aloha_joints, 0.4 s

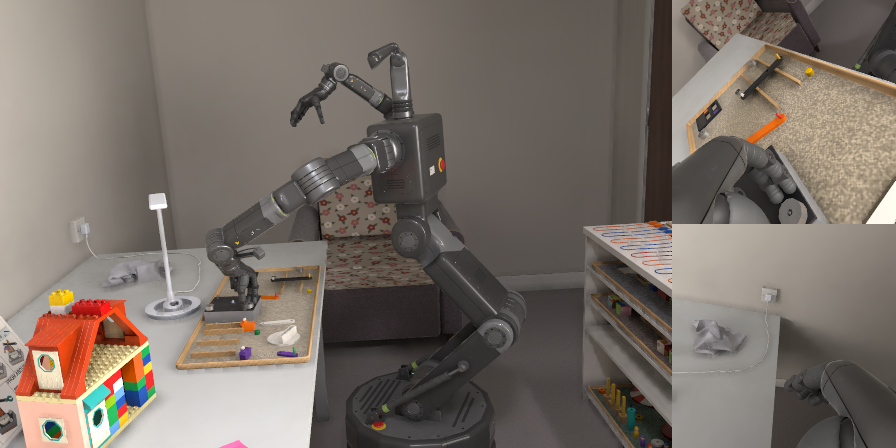R joints 105 61 -63 102 -82 83 -133, 461 -225 478, -5 41 -91, 99 12 0, 96, tips 15 -12 123, 21 106 124, 4 106 125, -13 107 122, -28 104 102. L joints 83 86 -113 73 139 -70 -114, 309 535 57, -1 0 -100, -16 99 0, 34, tips 15 -22 124, 23 -72 126, 6 -71 125, -10 -40 61, -22 -40 57. Torso joints 283. Base. Camera -649 1992 696, 41 -88 -24, -91 -40 -7
[1.450, 1.497, -1.974, 1.265, 2.432, -1.214, -1.989, 0.35, 0.015, -0.022, 0.124, 0.023, -0.072, 0.126, 0.006, -0.071, 0.125, -0.010, -0.040, 0.061, -0.022, -0.040, 0.057, 1.841, 1.063, -1.096, 1.782, -1.426, 1.448, -2.316, 1.00, 0.015, -0.012, 0.123, 0.021, 0.106, 0.124, 0.004, 0.106, 0.125, -0.013, 0.107, 0.122, -0.028, 0.104, 0.102, 0.283, 0.000, 0.000, 0.000]

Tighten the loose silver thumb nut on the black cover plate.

[1.403, 1.707, -1.943, 1.551, 2.405, -0.723, -1.415, 0.36, 0.015, -0.023, 0.124, 0.023, -0.072, 0.125, 0.006, -0.071, 0.125, -0.010, -0.040, 0.065, -0.022, -0.040, 0.059, 1.842, 1.062, -1.096, 1.781, -1.426, 1.450, -2.316, 1.00, 0.015, -0.012, 0.123, 0.021, 0.106, 0.124, 0.004, 0.106, 0.125, -0.013, 0.107, 0.122, -0.028, 0.104, 0.102, 0.283, 0.000, 0.000, 0.000]
